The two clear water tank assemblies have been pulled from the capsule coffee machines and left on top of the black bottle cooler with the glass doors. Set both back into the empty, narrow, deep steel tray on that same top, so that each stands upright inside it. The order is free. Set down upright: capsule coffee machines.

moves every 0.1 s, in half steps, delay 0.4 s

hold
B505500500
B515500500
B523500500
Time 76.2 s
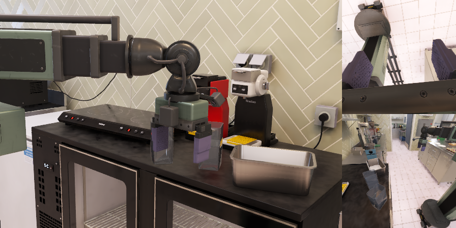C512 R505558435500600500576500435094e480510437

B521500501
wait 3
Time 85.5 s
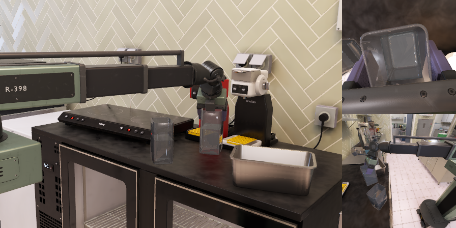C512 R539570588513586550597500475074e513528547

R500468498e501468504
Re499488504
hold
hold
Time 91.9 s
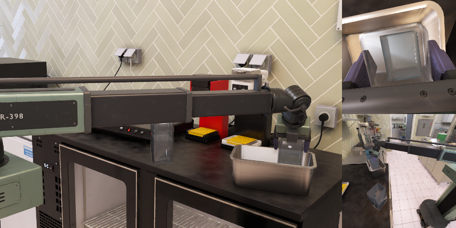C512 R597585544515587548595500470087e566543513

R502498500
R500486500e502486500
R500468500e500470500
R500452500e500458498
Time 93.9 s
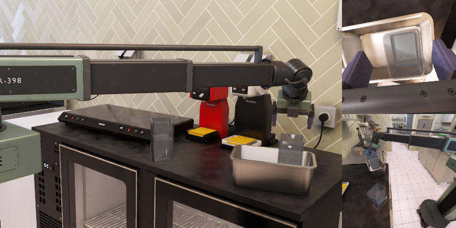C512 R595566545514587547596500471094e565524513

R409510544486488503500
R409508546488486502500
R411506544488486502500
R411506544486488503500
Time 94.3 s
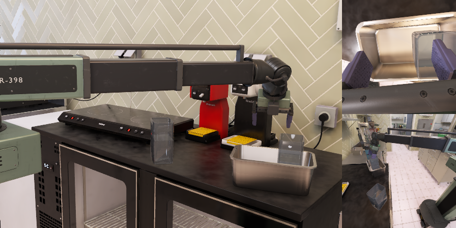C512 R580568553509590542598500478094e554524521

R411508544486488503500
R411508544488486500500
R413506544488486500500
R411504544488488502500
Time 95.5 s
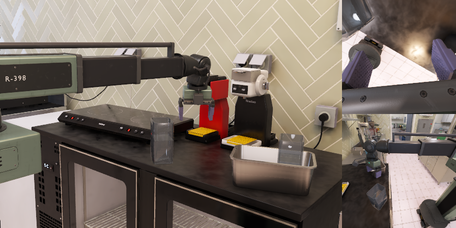C512 R520572584499599514600500507094e505524558

R443502530492492500500
R456500523494492499500
R471500516
R482500510498498500500
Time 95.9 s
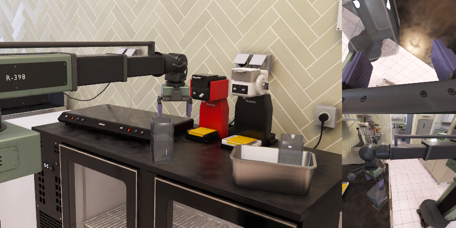C512 R502572593499600505599500516094e489524570

hold
hold
R500500500500500500500
hold
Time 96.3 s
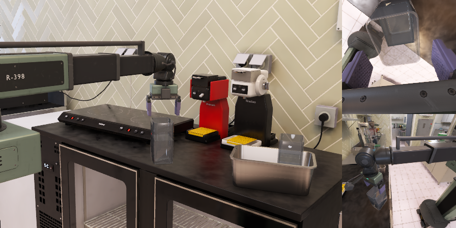C512 R493572598500600501598500521094e480524577

R500502500
R502510500e500510500
R500526500e500526500
R500542500e500538500
R500552500e500544500
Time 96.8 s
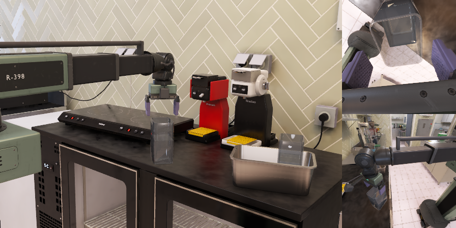C512 R493572598500600500598500521094e479524578

R500554500e500544500
R500552500e500544500
R500544500e500542500
R500528500e500528500
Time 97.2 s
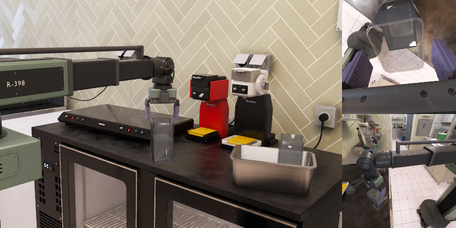C512 R493578598500600500598500521094e479529578

R500508500
hold
hold
hold
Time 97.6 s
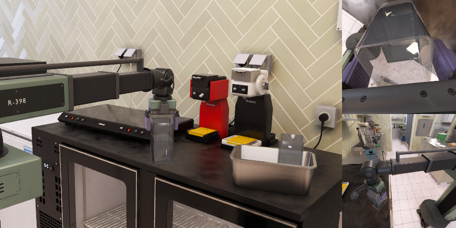C512 R493588598500600500598500521094e479539578

R500500500500500500477
hold
hold
hold
hold
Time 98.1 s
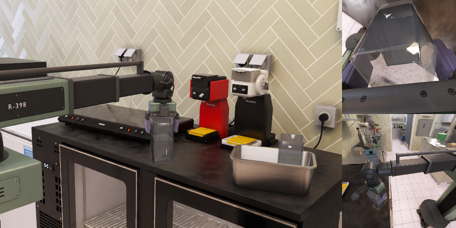C512 R493589598500600500598500521094e479540578

hold
hold
hold
hold
hold
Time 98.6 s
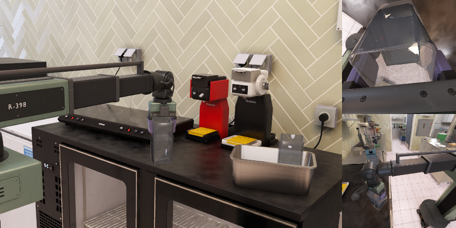C512 R493589598500600500598500521074e479540578

R500498500
R500490500e500490500
R500476500e500478500
R500462498e500464500
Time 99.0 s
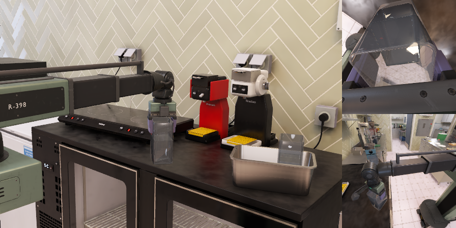C512 R493589598500600500598500521074e479540578

R500446498e500458500
R500438500e500456500
R500438500e500456500
R500438500e500456500
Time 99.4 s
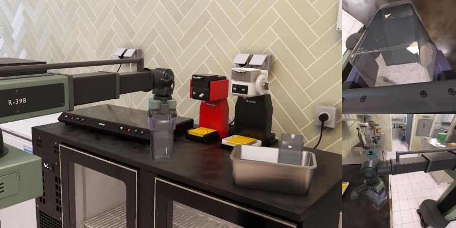C512 R493585598500600500598500521074e479538578

R500438498e500456500
R500440498e498458500
R498440500e498458500
R498440500e498458500
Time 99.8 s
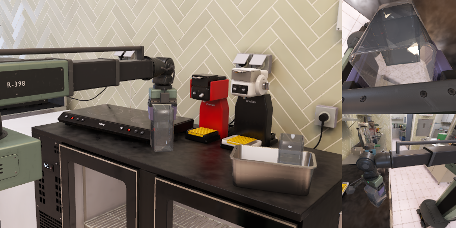C512 R493575598500600500598500521074e479528578

R500444500e500458500
R500456498e500460500
R500474498
hold
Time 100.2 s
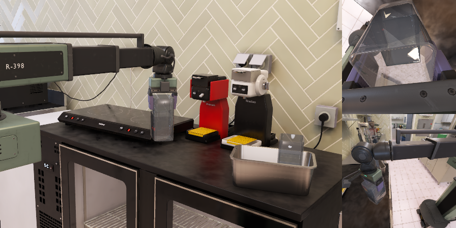C512 R493565598500600500598500521074e479518578

hold
R515500491500502500500
R531498480500506500500
R553498467500510500500
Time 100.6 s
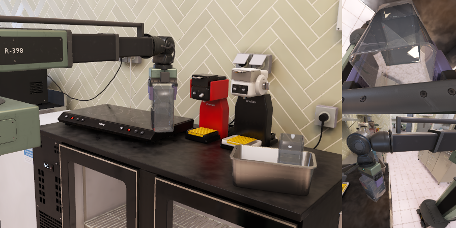C512 R493558598500600500598500521074e479509577

R571500458500514500500
R582500449500516500500
R589500444500516500500
R591498443500518500500
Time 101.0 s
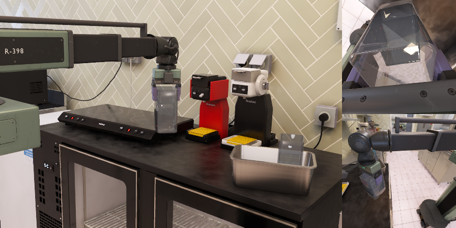C512 R497558595500600500598500518074e482509576

R593498443500518498500
R593498443500518498500
R591498443500518500500
R591500445500516500500
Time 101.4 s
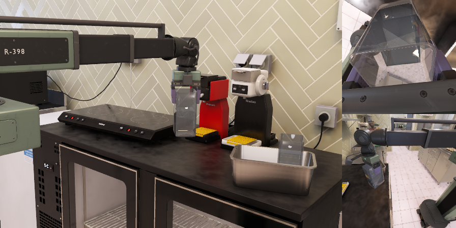C512 R516558584499600500600501506074e497510567

R591500445500516500500
R591500443500518500500
R591500443500518500500
R584500449500516498500
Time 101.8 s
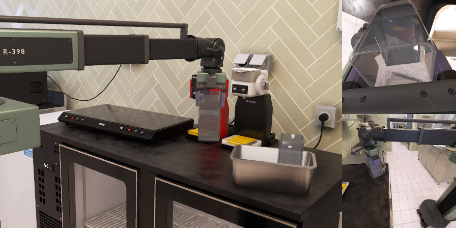C512 R536558571500600500600500492074e515509556

R575500455500514498500
R560500462500512500500
R547500470500510500500
R531498482
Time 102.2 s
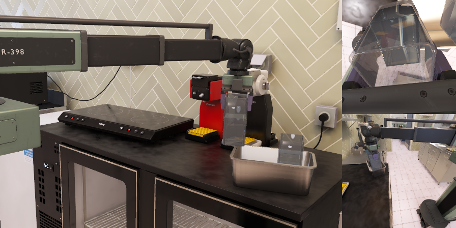C512 R557558558500600500598500479074e534509546

R517498491500502500500
R505498495500502500500
R502500498
hold
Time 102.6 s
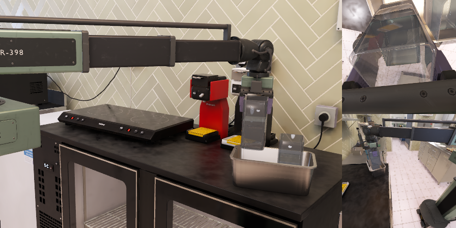C512 R569558550500600500596500471074e547510538

hold
hold
R498508498e500512500
R498522498e500526500
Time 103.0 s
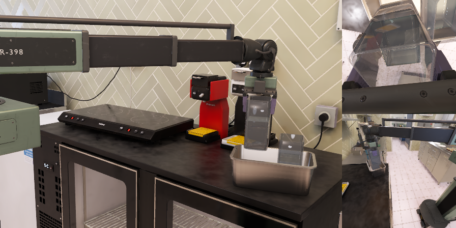C512 R571558550500600500595500470074e549509537

R500536500e500536500
R500548500e500542500
R500552500e500544500
R498550500e500544500
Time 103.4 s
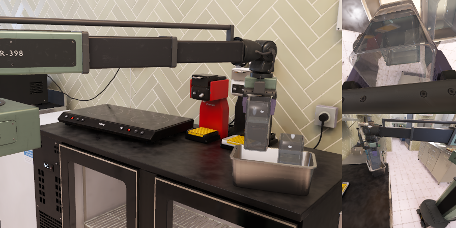C512 R570560549500600500595500470074e549510537

R498550500e500542500
R500552498e500542500
R500550498e500542500
R500550500e500542500
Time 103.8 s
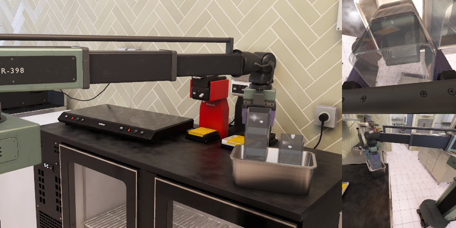C512 R571569550500600500595500470074e549519537

R498548500e500542500
R498540500e500542500
R500524500e500528500
Re500512500
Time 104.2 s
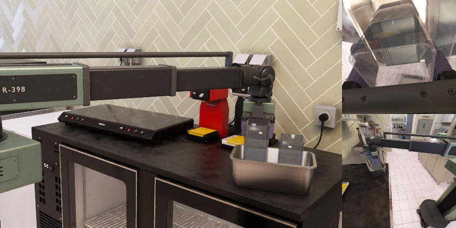C512 R571579549500600500595500470074e549529537

hold
hold
hold
hold
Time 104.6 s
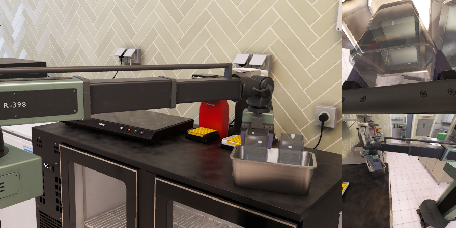C512 R571586550500600500595500470074e549537537

R498502498e500508500
R498510498e500514500
R500510500e500516500
R500504500e500510500
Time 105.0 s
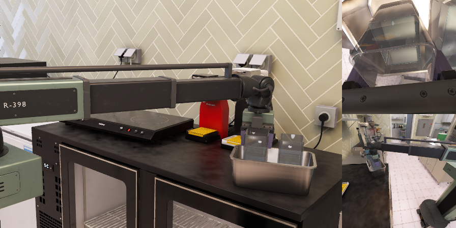C512 R571586550500600500595500470074e549537537

Re500504500
hold
hold
R500504500500500500520
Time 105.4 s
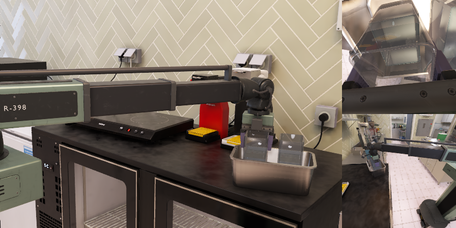C512 R571588550500600500595500470074e549539537

hold
hold
hold
hold
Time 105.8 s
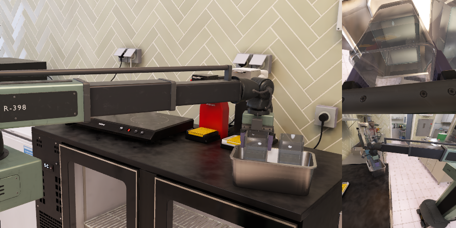C512 R571588550500600500595500470074e549539537

R498498498
hold
hold
hold
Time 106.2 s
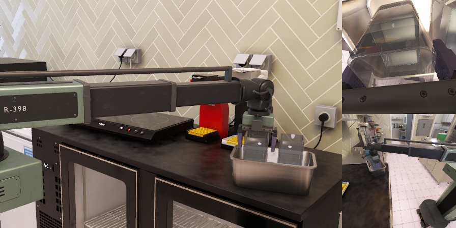C512 R571588550500600500595500470094e549540537

R500496500
R500488500e500488500
R500474500e500476500
R500462500e500464500
R500450500e500458500
R500444500e500456500
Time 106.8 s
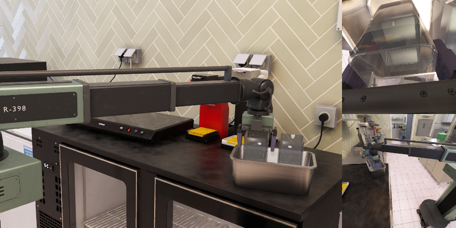C512 R570588549500600500595500470094e549539537

R500444500e500456500
R500444500e500458500
R500444500e500458500
R500442500e500456500
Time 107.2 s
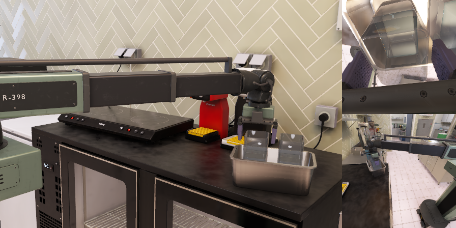C512 R570581549500600500595500470094e549532537

R500444500e500458500
R500444500e500458500
R500448500e500456500
R500460500e500460500
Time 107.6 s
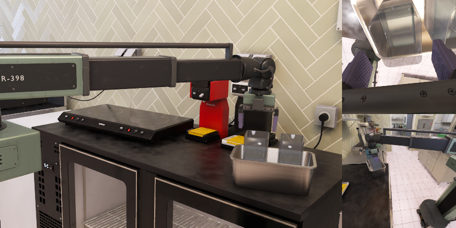C512 R570571549500600500595500470094e549522537

R500476500e500476500
hold
hold
hold
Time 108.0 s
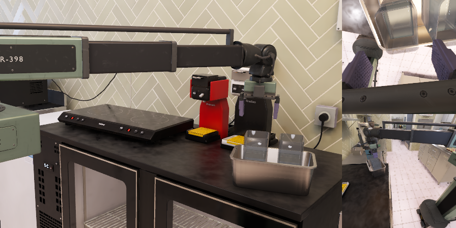C512 R570561549500600500595500470094e549512537

hold
hold
hold
hold
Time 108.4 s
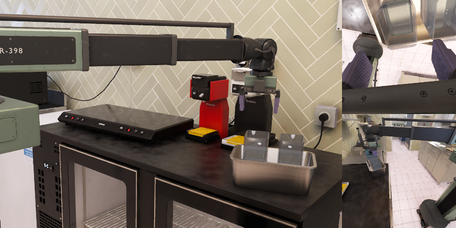C512 R570558549500600500595500470094e549509537

hold
hold
hold
hold
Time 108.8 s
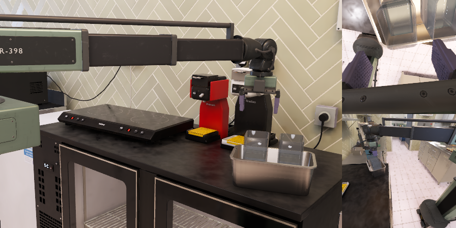C512 R570558549500600500595500470094e549509537

hold
hold
hold
hold
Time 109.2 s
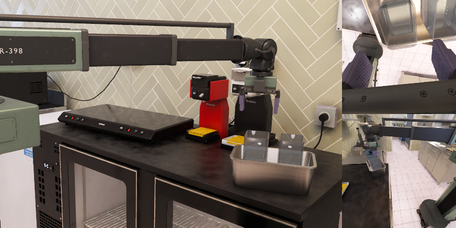C512 R570558549500600500595500470094e549509537

done
